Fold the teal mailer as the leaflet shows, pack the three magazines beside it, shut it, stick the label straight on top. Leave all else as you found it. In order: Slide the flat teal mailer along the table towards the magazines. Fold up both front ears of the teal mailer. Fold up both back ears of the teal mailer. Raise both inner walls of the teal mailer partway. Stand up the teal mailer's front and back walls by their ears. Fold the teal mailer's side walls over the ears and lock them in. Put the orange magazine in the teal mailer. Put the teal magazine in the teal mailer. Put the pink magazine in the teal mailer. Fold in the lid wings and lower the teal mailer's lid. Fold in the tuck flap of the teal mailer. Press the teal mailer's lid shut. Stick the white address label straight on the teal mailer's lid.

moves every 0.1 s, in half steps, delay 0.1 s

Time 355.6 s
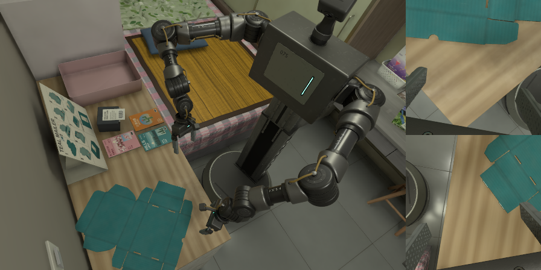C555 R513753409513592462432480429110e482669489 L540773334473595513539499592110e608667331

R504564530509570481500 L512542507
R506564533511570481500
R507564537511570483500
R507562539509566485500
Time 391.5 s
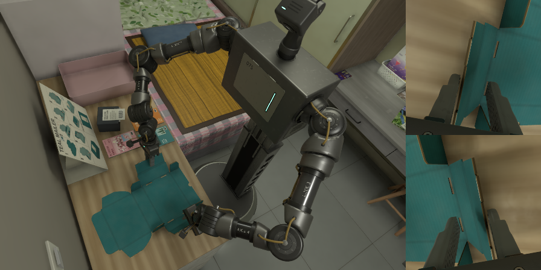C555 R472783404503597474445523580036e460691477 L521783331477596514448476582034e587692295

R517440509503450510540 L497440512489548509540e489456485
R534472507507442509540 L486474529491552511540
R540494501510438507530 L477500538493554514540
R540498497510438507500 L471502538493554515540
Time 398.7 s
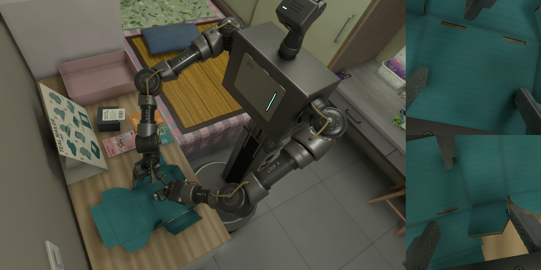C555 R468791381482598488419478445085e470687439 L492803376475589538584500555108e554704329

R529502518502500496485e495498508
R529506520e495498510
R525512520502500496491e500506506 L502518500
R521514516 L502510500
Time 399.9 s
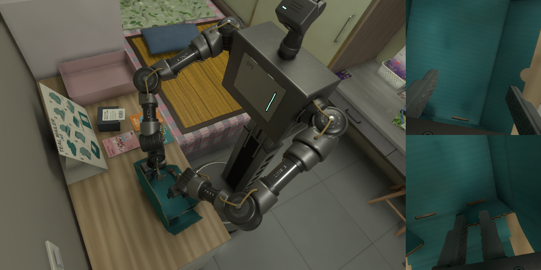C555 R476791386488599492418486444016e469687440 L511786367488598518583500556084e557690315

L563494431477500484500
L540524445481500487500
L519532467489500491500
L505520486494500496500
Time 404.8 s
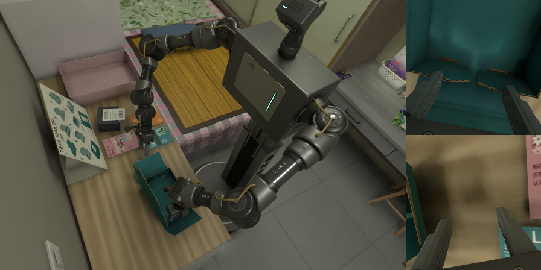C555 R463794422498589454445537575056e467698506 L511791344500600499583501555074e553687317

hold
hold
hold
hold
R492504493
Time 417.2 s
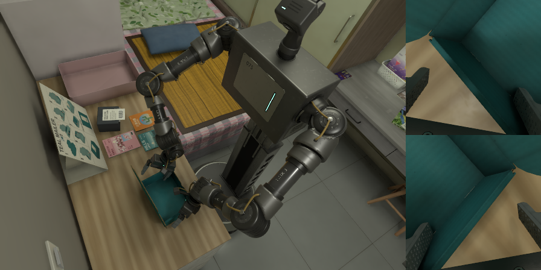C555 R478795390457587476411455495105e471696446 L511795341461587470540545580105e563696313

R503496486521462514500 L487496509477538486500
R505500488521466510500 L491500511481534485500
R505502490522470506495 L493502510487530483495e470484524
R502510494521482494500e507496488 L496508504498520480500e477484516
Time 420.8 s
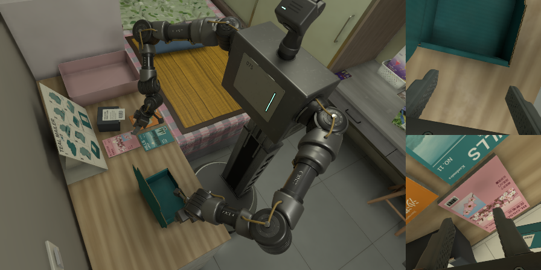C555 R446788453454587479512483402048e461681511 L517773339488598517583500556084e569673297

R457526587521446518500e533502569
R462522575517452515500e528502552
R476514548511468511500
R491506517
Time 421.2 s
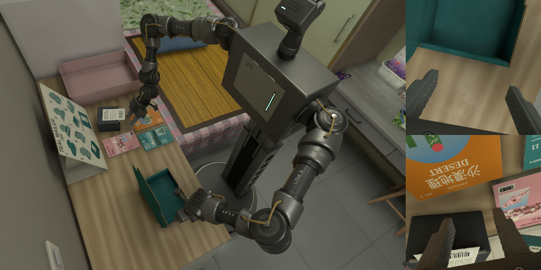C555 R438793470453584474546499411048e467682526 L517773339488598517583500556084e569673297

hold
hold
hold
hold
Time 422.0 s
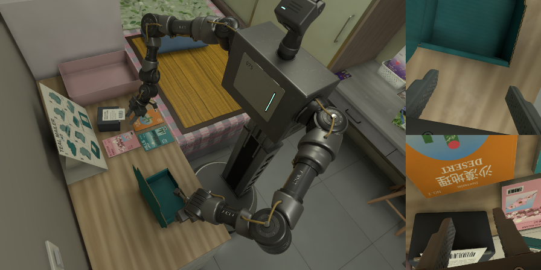C555 R438793471452584473548500413048e468682527 L517773339488598517583500556084e569673297

hold
hold
R498514500500500500512
R496528500500500502500
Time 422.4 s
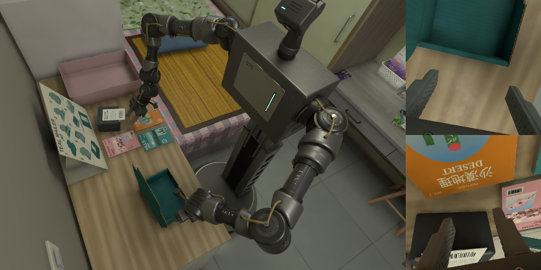C555 R438793471452584473548500413048e468682527 L517773339489598517583499556084e568673297

R496534498493500514500
R500532498486500527500
R504526502488500523500e528556500
R506520504e522538502
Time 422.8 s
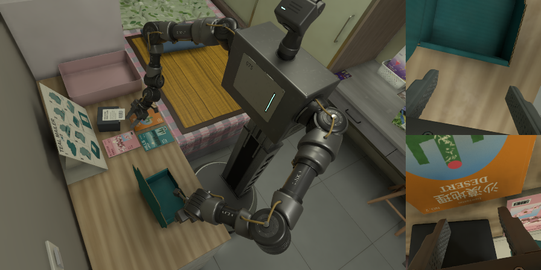C555 R437800471444577469549500413060e470689525 L517773339489598517583499556084e568673297

R508510507e514516505 L502500500
R514506507500500500500
R521504514503506492500
R526504522507514483500
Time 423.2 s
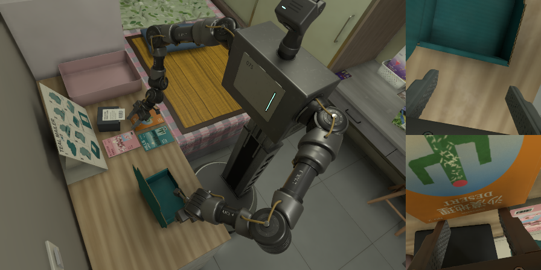C555 R439802472442575468548500412060e474694526 L518773339489598517583499556084e568673297

R528506526508520479500
R528508526508520477500
R526506526508520477500
R526504526508520479500
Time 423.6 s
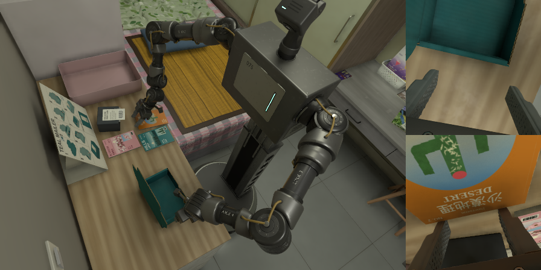C555 R444802476450584479536499407060e473690528 L518773339489598517583499556084e568673297

R524502524508520479500
R522500522508516481500
R515488513505510488500
R510476507501504492540
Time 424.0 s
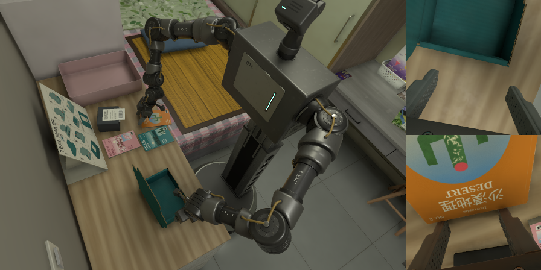C555 R449803481460591489524500403060e472687529 L518773339489598517583499556084e568673297

R521464510489496483540
R539460515476490472540
R548462522469486464534
R552470524467486461500
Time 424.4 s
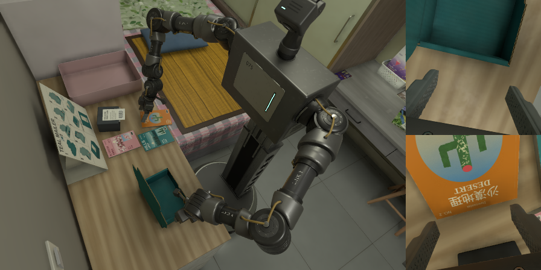C555 R454796484473594479527487405095e473680536 L517774339489598517583499556084e568673297

R552476528467486461500
R550480530469486462500
R548482532469484462500
R546484532467486461500 L500500500
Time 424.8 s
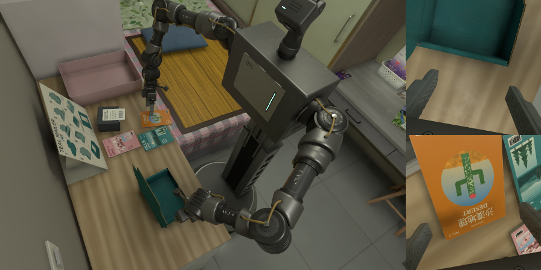C555 R464791490502591458528459413108e478673545 L518773339489598517583499556084e568673297

R546486534467486463500
R546490534467486463500
R544496529467486461500
R538502525471486464500
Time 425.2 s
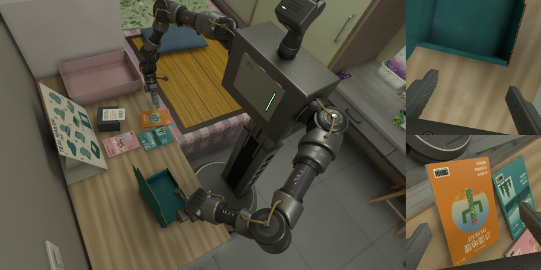C555 R474788497530574440521434428108e480674546 L518773339489598517583499556084e568673297

R525502514480490476500
hold
hold
hold
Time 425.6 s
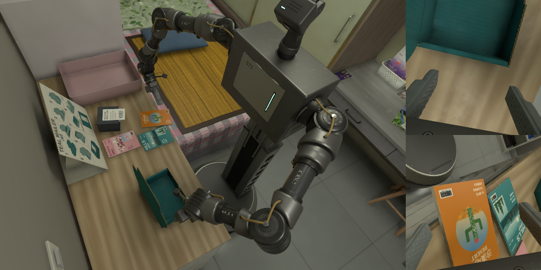C555 R477789499543562434515423438108e479681542 L517773339489598517583499556084e568673297

hold
hold
R520504504486500497500
R538510505470500494500
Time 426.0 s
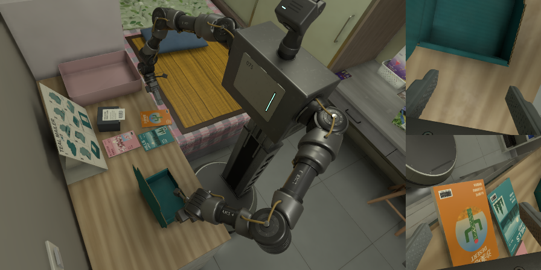C555 R478789499543561434515423438108e479681542 L518773339489598517583499556084e568673297

R536522503469500492500
R521528494474500494500
R512526479484500497500
R512520469
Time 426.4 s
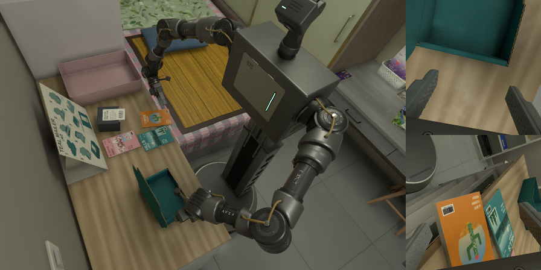C555 R484793499546545423511412455108e484693540 L518773339489598517583500556084e568673297

R511512463
R509508465500502500460
R505504482500500500460
R502500500500500500460
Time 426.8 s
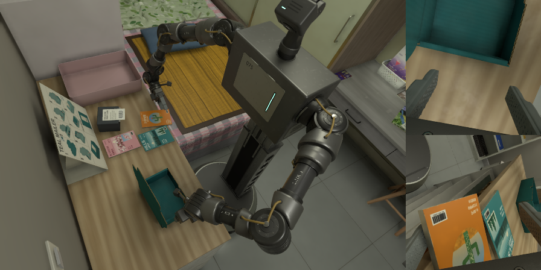C555 R486796492545544422510411456107e485698538 L518773339489598517583499556084e568673297

R497498508500500500460
R497496508500500500460
R498496506500500500460
R500496506500500500460
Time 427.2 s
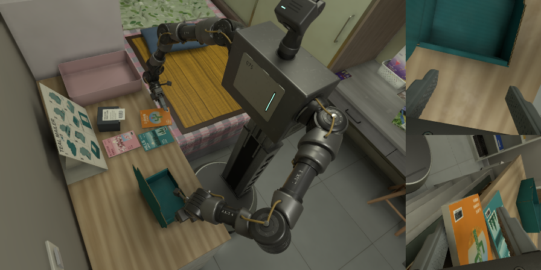C555 R485795494546544422510411456049e485698538 L517773339489598517583499556084e568673297

R500496504500500500460
R500496504500500500472
R500496502
R500496500
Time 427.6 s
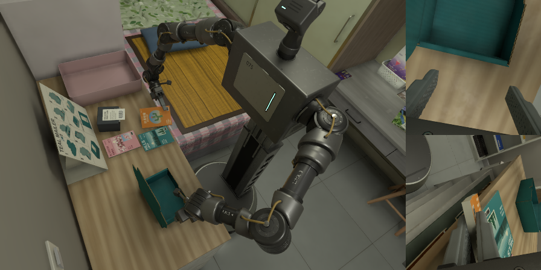C555 R485795495546544422510411456009e485697538 L518773339489598517583499556084e568673297

R500496500
hold
hold
hold
R495454488
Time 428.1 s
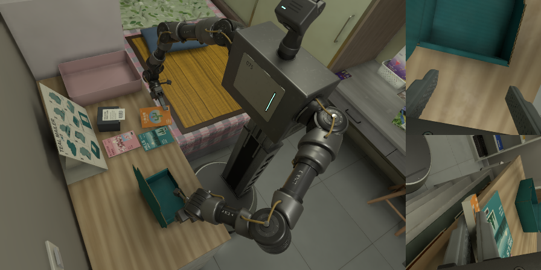C555 R485794495546544422510411456009e485696539 L518773339489598517583499556084e568673297

R492412471502502500500
R492392453504510500500
R497404434506518498500e497410542
R497422411508526497500
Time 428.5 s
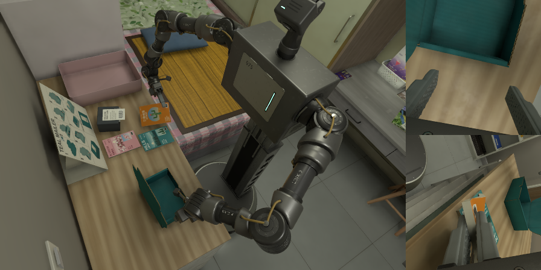C555 R484781489543545422509412454009e482682545 L517773339489598517583499556084e568673297

R498444396508530495500
R501464388510532495500
R503476386510534495500
R503480384510534497500
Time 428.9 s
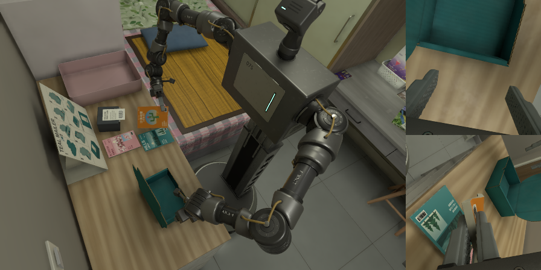C555 R484769469529550418497415447009e482673549 L518773339489598517583499556084e568673297

R503480386510532497500
R503480382510532495500
R503482384510532495500
R505482386512532497500e468544441
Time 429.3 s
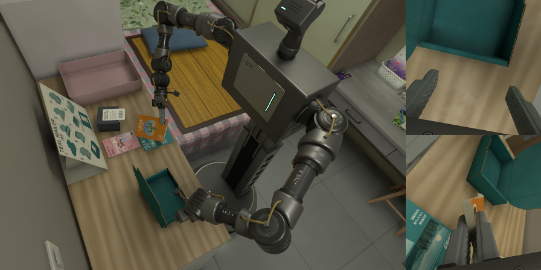C555 R485765446511556418481420443009e480678545 L518773339489598517583499556084e568673297

R505484386512532497500
R507486386510532497500
R511490384510532495500
R517494387512532495500
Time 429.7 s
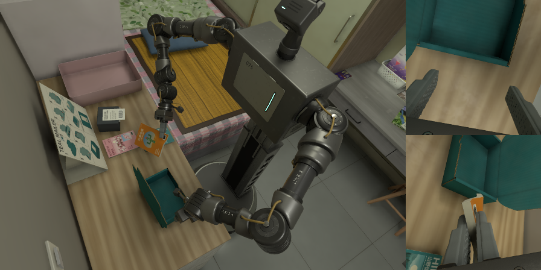C555 R486762422495562422465426443009e474689531 L517773339489598517583499556084e568673297

R520498389512532497500
R526504392512532497500e485562358
R530508392512532497500e492552345
R532512394512532497500e504546340
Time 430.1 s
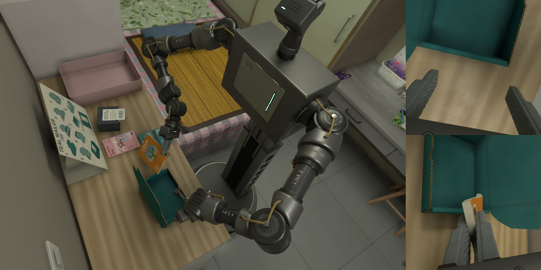C555 R491761399480569430450432446009e470702505 L517773339489598517583499556084e568673297

R534512394510530497500
R536512392510528497500
R536512392508524497500
R536512392506516498500
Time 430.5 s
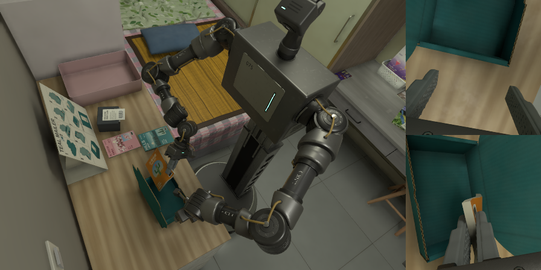C555 R498764377468575441438437453009e476714474 L517774339489598517583499556084e568673297

R536512400
R523506434
hold
hold
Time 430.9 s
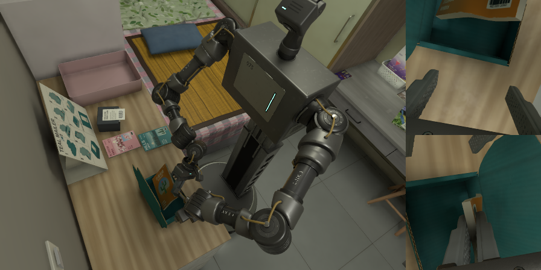C555 R505766358465577446434439456009e487720453 L518773339489598517583499556084e568673297

hold
hold
R502500500
R500504498
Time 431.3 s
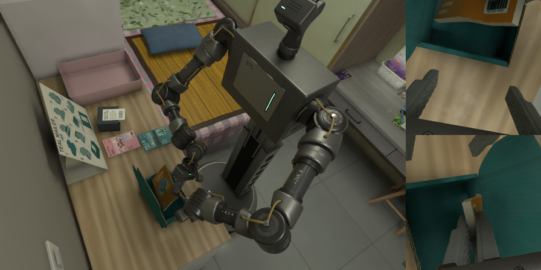C555 R504766358465576446434439456009e487719453 L517773339489598517583499556084e568673297

R494526494
R485548491502498500500
R479560488e484476479
R479562488e494484479
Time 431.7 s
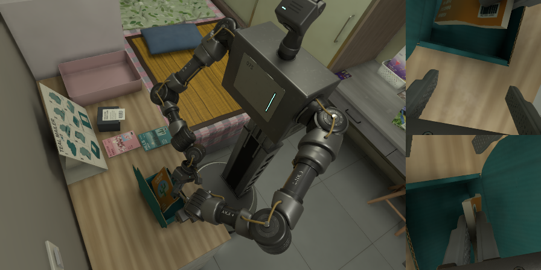C555 R503771357465577446434439456009e485717452 L518773339489598517583499556084e568673297

R483558489502500500500e501492482
R487550491504500498513e509500485
R494536496506500494500
R502526502509502491533
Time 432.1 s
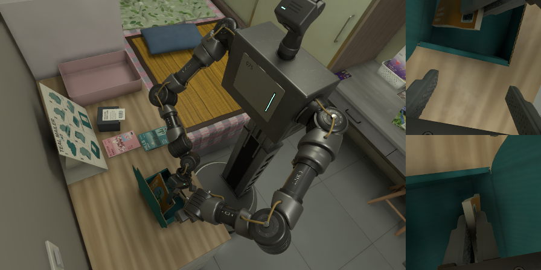C555 R499783354466578447434440455009e485715448 L517773339489598517583499556084e568673297

R506526504511502483500
R506532504514500477534
R502538502514500473500
R502542502516500471520
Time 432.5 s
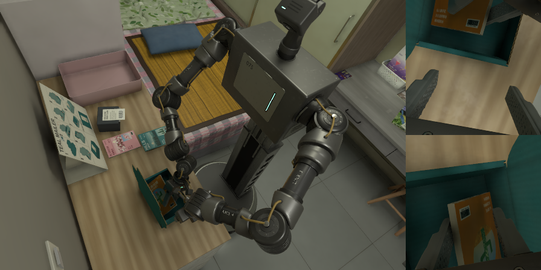C555 R500789354474585453428451451054e489718447 L518773339489598517583499556084e568673297

R502542502518500471500
R504538502518500471505
R508530505514500475500
R511522509511500481500
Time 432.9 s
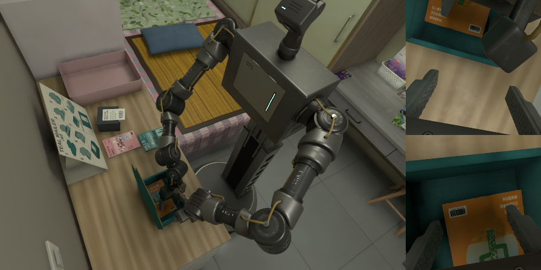C555 R500798355492593464420473446079e494719441 L518773339489598517583499556084e568673297

R515514511509500485500
R513498513509500487482
R502458520
R490418531502498498500
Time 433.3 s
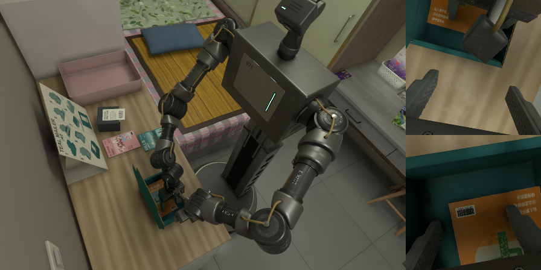C555 R503801357504596471418487445079e496718438 L518773339489598517583499556084e568673297

R476400546502492504500e445478540
R465408560503484508500e441468538
R454436579507468517500e429452543
R445462594510454523500e418436550
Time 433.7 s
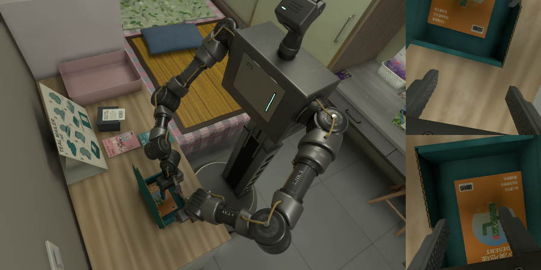C555 R499783365504596473421486440060e486714445 L518773339489598517583499556084e568673297

R440480608514448527500e414424556
R437490610514446525500e423424556
R437500612514444525500e441440566
R438510608514446527500e458464575
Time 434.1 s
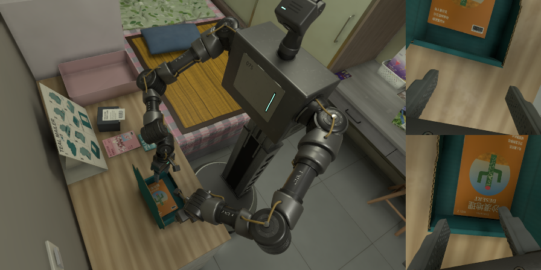C555 R487778385495598480449480417060e470700455 L518774339489598517583499556084e568673297

R440520606512446527500
R442530602512446527500
R442534600512446527500e491500594
R442536602514446527500e496500600
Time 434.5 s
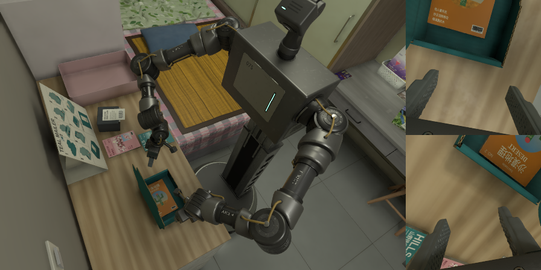C555 R474782406483597484488482402060e463695472 L518773339489598517583499556084e568673297

R442536600512446527500e498492602
R442536598512446527500
R447534594512448525500
R454530583510454523500
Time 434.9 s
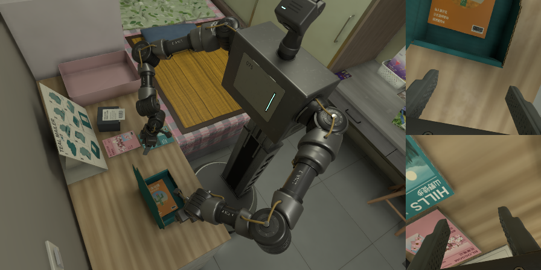C555 R462789426471594483528492404060e462694492 L518774339489598517583499556084e568673297

R472518552505472514500
R488506521502488506500
hold
hold
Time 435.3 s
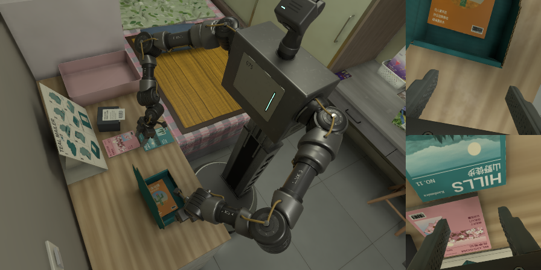C555 R455793438465591481548500412060e463692503 L517773339489598517583499556084e568673297

hold
hold
R500514500491500515500
R498526500484502529500
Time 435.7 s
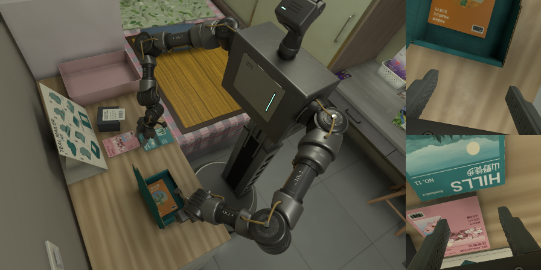C555 R455793438465591480549500413060e463692503 L518773339489598517583499556084e568673297

R500532504481502537500
R498526502481502537500
R500524506486500527500e527548488
R500520504493500515500e522536496
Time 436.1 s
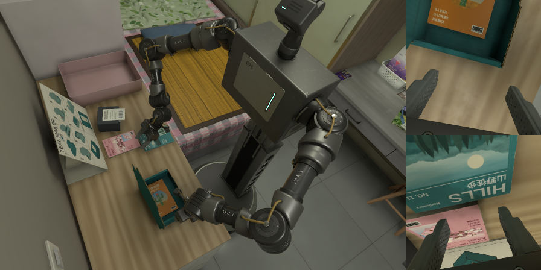C555 R455799438446579471548500412060e468700505 L518773339489598517583499556084e568673297

R504514504e516522501
R514510507
R525504512503500492500
R541506521509498481500
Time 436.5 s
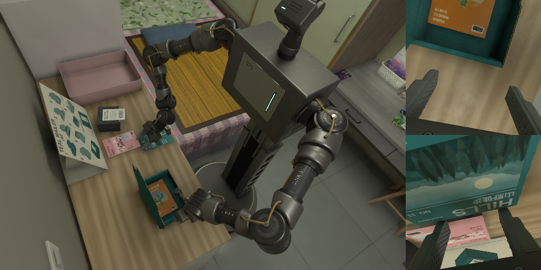C555 R456802439441574468547500412060e472705505 L517773339489598517583499556084e568673297

R552508528514498473500
R558510532516498469500
R556510532516498471500
R550508530514498475500
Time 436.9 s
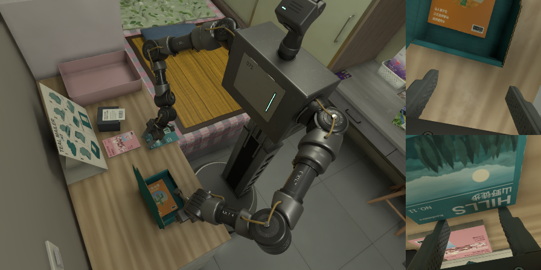C555 R464802442453584474548499412060e471702510 L518774339489598517583499556084e568673297

R537498521511498481500
R517482509505498490540
R515468511497496486540
R528462522488492471540
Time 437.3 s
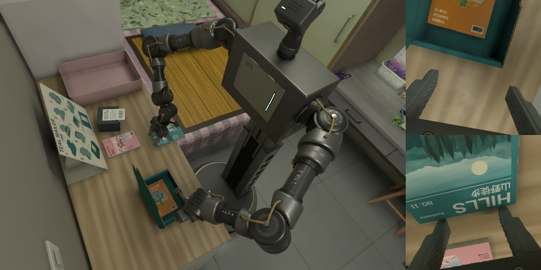C555 R471801447464591480549500413060e470699512 L517773339489598517583499556084e568673297

R540462533481488460535
R543468541479486456500
R541474545479484454500
R539478545480484452500
